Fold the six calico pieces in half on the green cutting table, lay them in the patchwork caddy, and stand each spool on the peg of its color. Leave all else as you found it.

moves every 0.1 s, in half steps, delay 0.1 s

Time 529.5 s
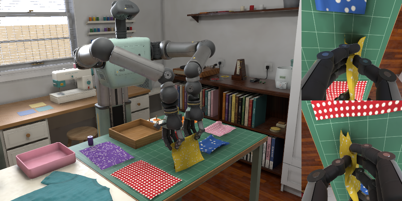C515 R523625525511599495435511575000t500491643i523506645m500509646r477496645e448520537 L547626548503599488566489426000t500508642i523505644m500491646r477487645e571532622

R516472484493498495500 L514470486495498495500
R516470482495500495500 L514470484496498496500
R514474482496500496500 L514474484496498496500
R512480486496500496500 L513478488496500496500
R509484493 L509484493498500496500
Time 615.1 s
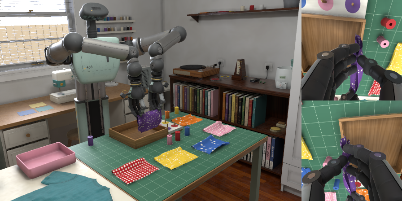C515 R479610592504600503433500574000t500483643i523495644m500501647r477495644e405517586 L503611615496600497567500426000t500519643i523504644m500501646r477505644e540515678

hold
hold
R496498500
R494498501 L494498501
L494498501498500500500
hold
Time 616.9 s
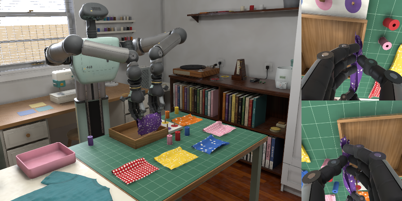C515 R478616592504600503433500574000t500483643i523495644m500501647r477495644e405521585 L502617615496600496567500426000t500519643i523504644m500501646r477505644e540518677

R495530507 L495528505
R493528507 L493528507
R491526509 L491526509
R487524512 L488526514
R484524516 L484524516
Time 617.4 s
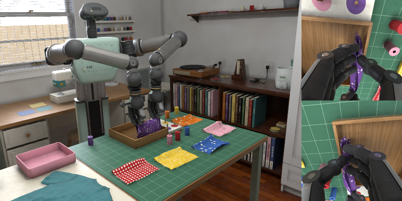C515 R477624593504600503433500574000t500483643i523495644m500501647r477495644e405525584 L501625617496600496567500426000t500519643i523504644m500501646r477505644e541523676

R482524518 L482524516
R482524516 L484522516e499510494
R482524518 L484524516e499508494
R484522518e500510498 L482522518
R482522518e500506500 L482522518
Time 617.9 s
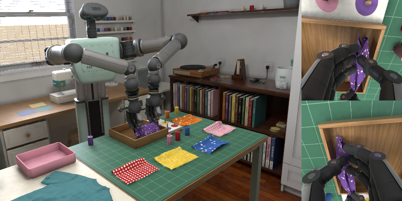C515 R473631598504600503433500574000t500483643i523495644m500501647r477495644e404529582 L497632621496600496567500426000t500519643i523504644m500501646r477505644e541526675

R482522518e498510498 L482520518
R482520518e498514496 L482520520
R480516518e495514495 L480518520
R478518521 L480518520
R480518520 L480518520
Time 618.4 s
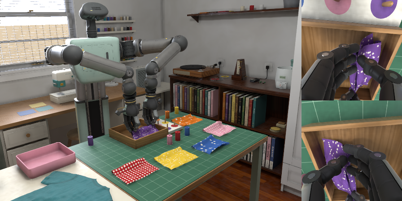C515 R468638603504600503433500574000t500483643i523495644m500501647r477495644e402532581 L492638627496600496567500426000t500519643i523504644m500501646r477505644e541529674

R480518520 L478516521
R481516522 L480516520
R481516522 L480516520
R478516521 L480516520
R478516521 L478516521
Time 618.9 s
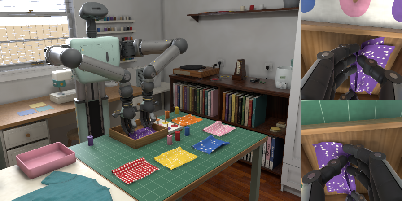C515 R464642608504600503433500574000t500483643i523495644m500501647r477495644e401535580 L488643632496600496567500426000t500519643i523504644m500501646r477505644e541533672

R480516520 L478516521
R482514518 L482514518
R484514516 L484514518
R487510512 L488510514
R489506509 L491506509
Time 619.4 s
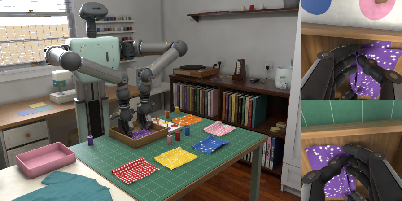C515 R460647613504600503433500574000t500483643i523495644m500501647r477495644e400538580 L483647636496600496567500426000t500519643i523504644m500501646r477505644e540536671

R495502505 L495502505
hold
hold
hold
R496498502t500503499i500504501m500497498r500503501 L496498502t500498500i500497501m500501499r500497501
R495498505t500496500i500516503m500510500r500515502 L495498505t500504501i500485503m500488501r500484503
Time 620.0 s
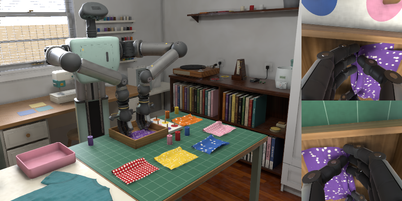C515 R459647614504600504433500574000t500483643i523495644m500501647r477495644e400539580 L483648637496600496567500426000t500519643i523504644m500501646r477505644e540537671

R495498505t500489501i500528503m500523500r500528502 L495498505t500510502i500472503m500480501r500473503
R495498505t500486502i500530502m500527500r500530502 L495498505t500512502i500477501m500476501r500470501
R493498505r500522501 L495498505i500482500m500482500
R493498505 L495498505i500488500m500486500
R495498505 L495498505i500492500
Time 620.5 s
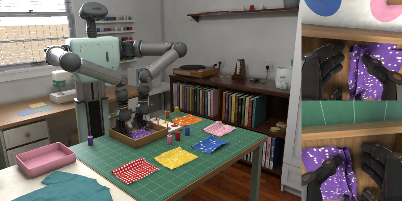C515 R458647615504600503433500574040t500470645i523528647m500528647r477528647e400539579 L482648638496600496567500426038t500530645i523474647m500474647r477472646e540537671

R495498505 L495498505
R495498505 L495498505
R495498505 L495498505
R495498505 L493496505
R495496505
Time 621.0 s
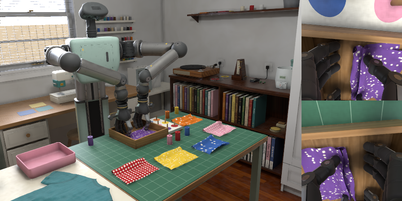C515 R457647616504600503433500574042t500470645i523529647m500529647r477529647e400539579 L481648639496600496567500426042t500531645i523471647m500471647r477471646e540537671

R494492503 L496492502
R496486500 L496486502
R498478500498498502500 L496478502502500498500
R498474500 L498474500
R498470502498500500500 L500470500502500498500
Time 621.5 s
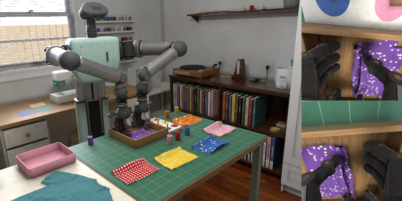C515 R457643616503600503432500574042t500470645i523529647m500529647r477529647e400536579 L481644640497600497567500426042t500531645i523471647m500471647r477471646e540535670

R496466500498502502500 L498466502502500498500
R496464500498500502500 L498462502504500498500e491468491
R498462500496500502500e507470507 L498462502504500496500
R496468498496500504500 L498468502504500496500
R496476500 L498476502
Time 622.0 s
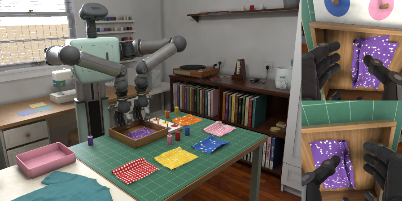C515 R456633616500600500433500574042t500470645i523529647m500529647r477529647e401529580 L481634640499600500567500426042t500531645i523471647m500471647r477471646e539527669

R496488500 L498488502
hold
R498498500
hold
R500500500 L498500500
R504504496 L503502494
R509508489 L509508487
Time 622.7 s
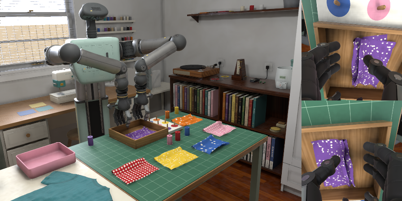C515 R457633615500600500433500574042t500470645i523529647m500529647r477529647e401529581 L482634639500600500567500426042t500531645i523471647m500471647r477471646e539527669

R516514480 L516514480
R521520473500500498500 L521518473
R523524471 L525520469498500500500
R523524473502500498500 L523522469
R518522480 L517522476
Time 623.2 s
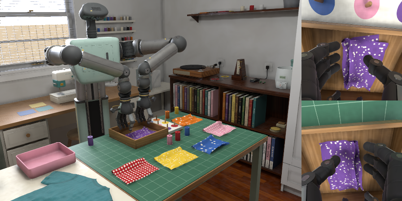C515 R463638608501600501433500574042t500470645i523529647m500529647r477529647e403532581 L487639632499600499567500426042t500531645i523471647m500471647r477471646e539530670

R509522487 L510520485498500500500
R504520496 L503520494
R500518500 L498518500
R498516502 L498516500500500500500
R496516500 L498516500
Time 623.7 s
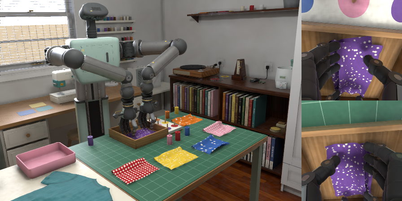C515 R465644607501600501433500574042t500470645i523529647m500529647r477529647e404536582 L489645630499600499567500426042t500531645i523471647m500471647r477471646e539534669

R496516500 L496516502
R498514500 L496514502
R498510500 L498510500
R498508502 L498510500
R498506502 L498508500
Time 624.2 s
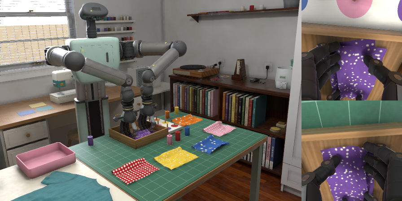C515 R465648606501600501433500574042t500470645i523529647m500529647r477529647e404539582 L489648630498600499567500426041t500531645i523471647m500472646r477471646e539536669

R498504500 L498504502m500499500
L498502502500500498500
hold
Lr500499501
hold
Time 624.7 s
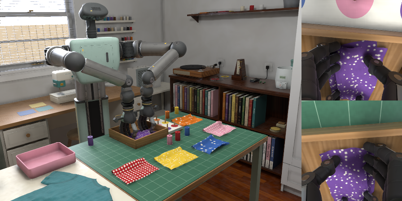C515 R465648606501600501433500574041t500470645i523529647m500529646r477529647e404539582 L489649630499600499567500426041t500531645i523471647m500471646r477472646e539536668

Rt500499500
Rt500498500i500501500m500501501r500501500 Lt500502500i500498500m500497501r500497501
R494502503t500493500i500505500m500506501r500505499 L496500504t500506500i500494500m500493501r500493501
R493502505t500489500i500508500m500511501r500510499 L493500509t500510499i500489500m500488500r500488500e497498494
R493502507t500484499i500511499m500516500r500513499 L491502511t500511500i500489500m500484500r500483500e498498496
R491502507498500500500t500484499i500512500m500520500r500512500 L491502511m500484499r500483499e497502494
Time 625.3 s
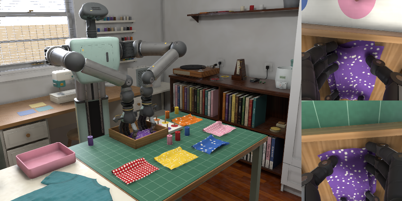C515 R464648607501600501433500574060t500459645i523538647m500536646r477539646e404539582 L488649631499600499567500426062t500540645i523462646m500460646r477461647e539536668

R489502507t500487500i500512500m500523499r500511501 L491500511i500495500m500487499r500486499e497504494
R491502507i500509500m500522498 L491500511e497502494
R491502505i500506500m500518498 L491500511m500496500
R493500505t500498501m500506500r500503500 L491500511m500504501r500499500
R491500505t500499500m500499501r500503500 L491500509m500507501r500501501
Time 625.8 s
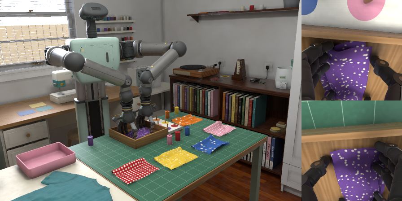C515 R463648608501600501433500574092t500449645i523548647m500559645r477548647e404539582 L486649633499600499567500426074t500543645i523460646m500451646r477451646e539536668

R491500507t500501500m500495501 L491500509m500508501r500503501
R491500507m500494501 L491500511i500497501m500508501r500504501
R493500505m500494501 L491500511i500498500m500506500r500504500
R493500505m500494501 L493502509i500499500m500505500r500503500
R493500505m500495501 L493502509i500501500r500502500
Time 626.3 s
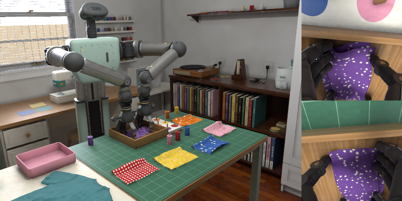C515 R461648610501600501433500574084t500450645i523549647m500552647r477549647e403539582 L485649635498600499567500426065t500543645i523458647m500460646r477458646e539536668

R493500505m500495500 L491500511
R493500505 L491500511m500500501
Lm500499500
Rr500500499 Li500499500m500498500
R496500500 Lm500497500
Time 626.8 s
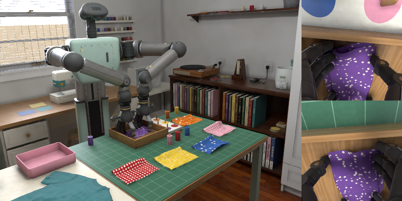C515 R460648611501600501433500574080t500450645i523549647m500548646r477549646e403539581 L484649637499600499567500426064t500543645i523459647m500461647r477459646e539537668

Lm500497500
Rr500500501 Lm500497500
Rr500500501 Lm500497500r500498501
Rm500500501 Lm500497500
Rm500501501 Lm500497500
hold
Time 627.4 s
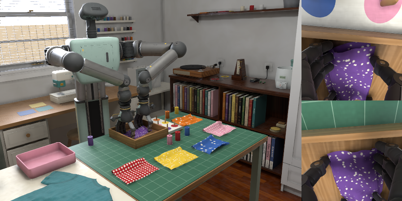C515 R460648611501600501433500574081t500450645i523549647m500548647r477550647e403539581 L484649637498600499567500426068t500543645i523458647m500457646r477459647e539537668

Rm500501500 Lr500498500
hold
Rm500501500 L498500502
R498498500m500502500 L498498502
R498494500 L498492502m500500501
R498488500 L498488502
R498482502 L498482500m500501500
R496478502m500499500 L498478500r500501500
R496476500 L498474500
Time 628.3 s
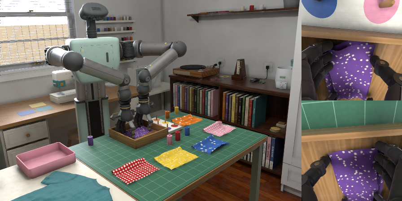C515 R460645611501600501433500574082t500450645i523549647m500549647r477549647e402537581 L484645637499600499567500426067t500543645i523458647m500458647r477457647e539535669

R500472498 L500470498m500501500
R502468498e502474504 L503466494
R502464498 L507464489502500500500
R504462496 L509462489
R504462496500500502500 L509464489
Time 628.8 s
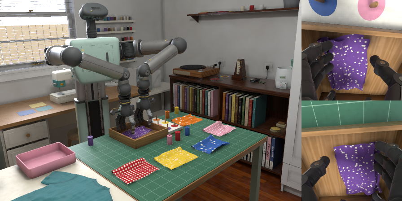C515 R461637610501600501433500574081t500450645i523549647m500549647r477549647e402530581 L485638635499600500567500426067t500543645i523458647m500459647r477458647e539529671

R502468496 L507470489500500498500e498474502
R502476498498500500500 L507478491
R500486496 L502486496
L500492498
hold
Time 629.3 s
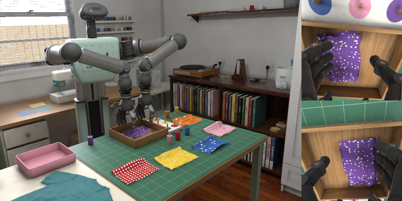C515 R462631609500600500433500574081t500450645i523549647m500549647r477549647e402527581 L487632633500600500567500426067t500543645i523458647m500459647r477458647e539525672

hold
hold
R496502502t500503500i500497500m500497500r500497500
R496504504t500507500i500493500m500493500r500493500
R497508506t500510500i500490500m500490500r500490500
R497510506502500502500t500510500i500489500m500489500r500489500
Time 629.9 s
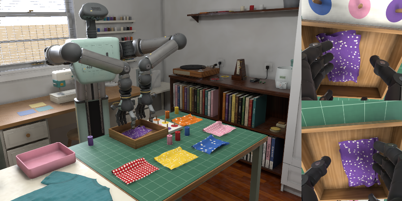C515 R462632609500600500433500574071t500455645i523543647m500543647r477544647e402528581 L487632633500600500567500426067t500543645i523458647m500459647r477458647e539525672

R497512506i500488500m500488500r500488500
R497514506t500507500i500489500m500489500r500489500
R495514507t500508500i500495500m500495500r500495500
R497514506t500505500i500496500m500496500r500495500
R497514506502500500500t500505500
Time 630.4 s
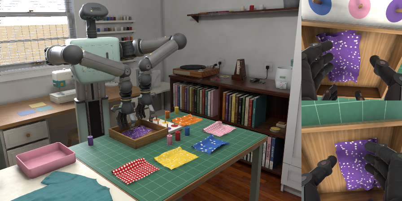C515 R462637611499600501433499574047t500465645i523531647m500530647r477531647e403531582 L487632633500600500567500426067t500543645i523458647m500459647r477458647e539525672

R496516504t500501500r500499500
R496514502t500505499i500497499m500497499r500497499
R496514502t500503500i500499500m500499500r500499500
R496514502500500502500t500503500i500498500m500498500r500498500
R498514502t500501500i500501500m500501500r500501500
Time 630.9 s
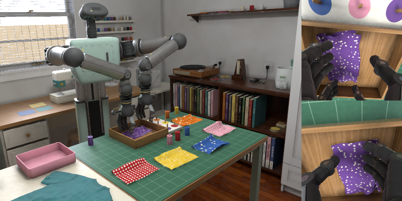C515 R461641612498600502433497574041t500469645i523528647m500528647r477528647e404534582 L487632633500600500567500426067t500543645i523458647m500459647r477458647e539525672

R498514502
R498514502i500501500r500501500
R498514500
R496514500
R496514500
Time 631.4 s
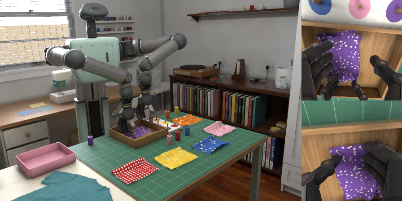C515 R461645612498600502433497574042t500470645i523529647m500529647r477529647e405537583 L487632633500600500567500426067t500543645i523458647m500459647r477458647e539525672

R498512500
R498510502
R498510502
R496508500
R496504500
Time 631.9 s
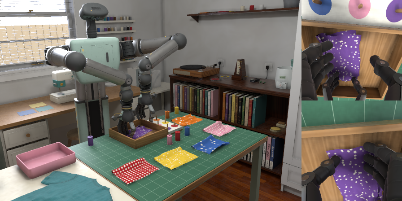C515 R461648612498600502433498574042t500470645i523529647m500529647r477529647e405539583 L487632633500600500567500426067t500543645i523458647m500459647r477458647e539525672

hold
hold
R498502500
R500502498
R500502496t500499501
R501502494
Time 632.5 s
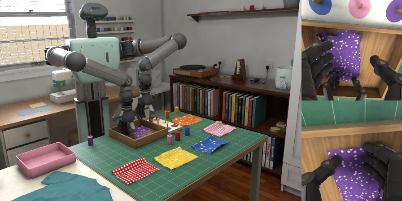C515 R462648611498600501433498574041t500471644i523529647m500529647r477529647e405539583 L487632633500600500567500426067t500543645i523458647m500459647r477458647e539525672

R503502494
R503502492t500497501
R503502492t500496501
R503502492
R503502494t500495501
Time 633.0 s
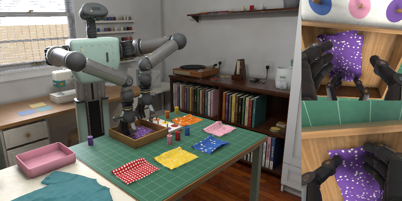C515 R463648609498600501433498574040t500472644i523529647m500529647r477529647e406539583 L487632633500600500567500426067t500543645i523458647m500459647r477458647e539525672

R503502494
R502502496t500494501
R500502496
Rt500495502
hold
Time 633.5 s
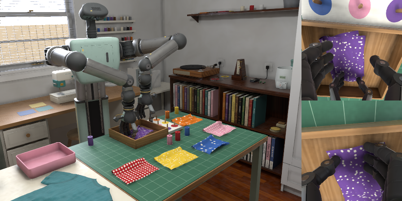C515 R464648608499600501433498574042t500469645i523529647m500529647r477529647e406539583 L487632633500600500567500426067t500543645i523458647m500459647r477458647e539525672

hold
Rt500496501
R498502500
R498500500
R498496500500500500500
R498490500
R498482500t500500499
R496476500t500503499
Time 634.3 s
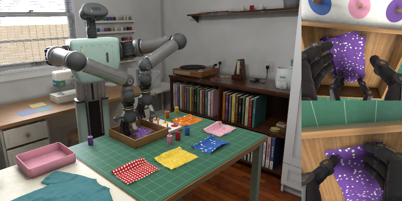C515 R464647608499600501433498574045t500466646i523529647m500529647r477529647e406538583 L488632633500600500567500426067t500543645i523458647m500459647r477458647e539525672

R498472498
R502470496500500498500
R505468491
R508464485
R512462480498500500500
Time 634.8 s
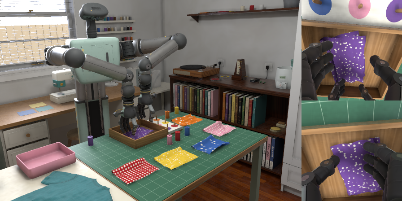C515 R466638606499600501433499574043t500469645i523529647m500529647r477529647e404532582 L487632633500600500567500426067t500543645i523458647m500459647r477458647e539525672

R512466480
R510470485498500498500e502480504
R507478489e500482502
R503486492
R500492496
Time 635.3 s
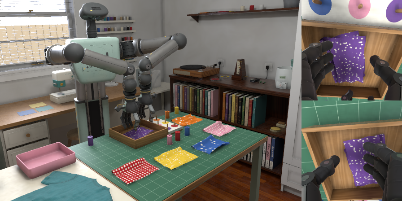C515 R469632602500600500433500574043t500469645i523529647m500529647r477529647e405527583 L487632633500600500567500426067t500543645i523458647m500459647r477458647e539525672

hold
hold
hold
B503502498
B512508493
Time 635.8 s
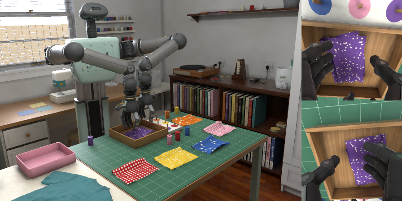C515 R469631601500600500433500574043t500469645i523529647m500529647r477529647e405527583 L488632633500600500567500426067t500543645i523458647m500459647r477458647e540525671

B525517487
B536524481
B543528478
B542528478
B536524481
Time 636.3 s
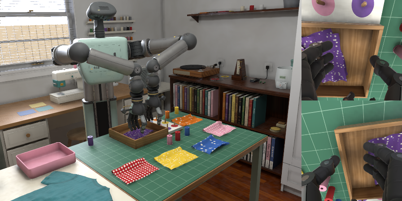C515 R484632583499600500439499579043t500469645i523529647m500529647r477529647e416528572 L505633613499600500561501421067t500543645i523458647m500459647r477458647e556525651

B526518486
B513508493
hold
hold
hold
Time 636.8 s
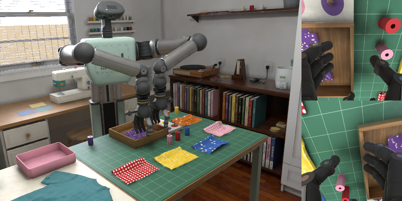C515 R485631580500600500440500580043t500469645i523529647m500529647r477529647e419527567 L507631609500600499560500420067t500543645i523458647m500459647r477458647e562524642

hold
hold
hold
hold
hold
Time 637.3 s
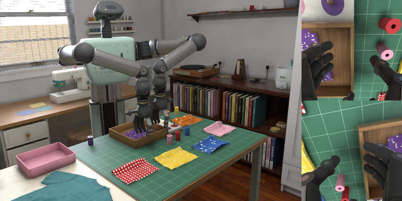C515 R486631579500600500440500580043t500469645i523529647m500529647r477529647e420527567 L508632609500600500560500420067t500543645i523458647m500459647r477458647e563525642

hold
R493498493t500501500i500499500m500499500r500499500 L495498491t500499500i500501500
R488500481t500505500i500496500m500496500r500496500 L493498477t500496500i500504500m500504500r500504500
R480500466i500495500m500495500r500495500 L489500461t500493500i500508500m500508500r500508500
R475498459500498500500t500505500i500495500m500495500r500495500 L486500451500498500500t500490500i500510500m500511500r500510500
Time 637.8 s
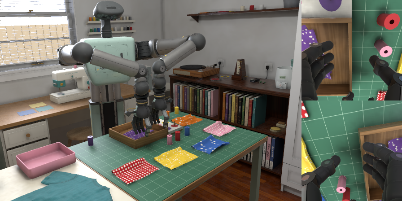C515 R483631574500600500440500580035t500472645i523525647m500525647r477525647e418527566 L506632603500600500560500420058t500539645i523463647m500463647r477463647e561525639

R470498449t500505500i500495500m500495500r500495500 L481498442t500488500i500511500m500512500r500511500
R469498445500498500500t500503500i500499500m500499500r500499500 L480496436t500488500i500512500m500512500r500512500
R469498441t500506498i500497499m500497499r500497499 L480498434500498500500i500508500m500507500r500508500
R469500443500498500500t500502500i500498500m500498500r500498500 L480500436t500495498i500502499m500503499r500503499
R467500445t500503499 L478498436t500498500i500501500m500502500r500502500
